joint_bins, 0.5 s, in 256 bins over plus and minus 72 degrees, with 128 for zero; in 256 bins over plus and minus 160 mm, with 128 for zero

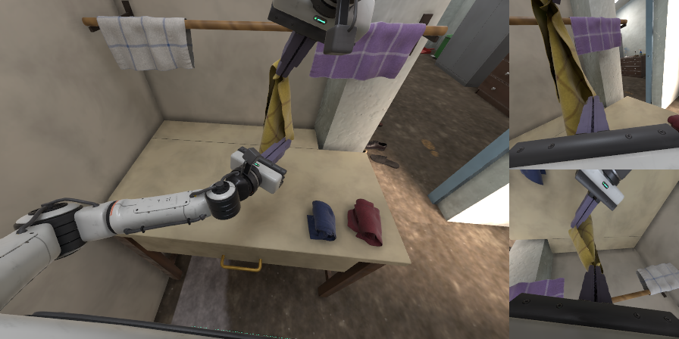R joints 113 25 -86 95 82 -75 79, 574 -12 1198, 59 26 -76, -1 95 31, 2. L joints 47 29 -77 110 -25 -47 76, 569 -38 998, 86 -49 -13, -50 -86 -5, 2. Torso joints 392. Base. Head 6 49. Camera 148 8 1358, 66 7 -75, 10 -100 0

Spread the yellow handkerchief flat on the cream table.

126 134 129 134 127 131 125 10 136 137 118 151 140 104 106 0 128 128 128 128 128 128
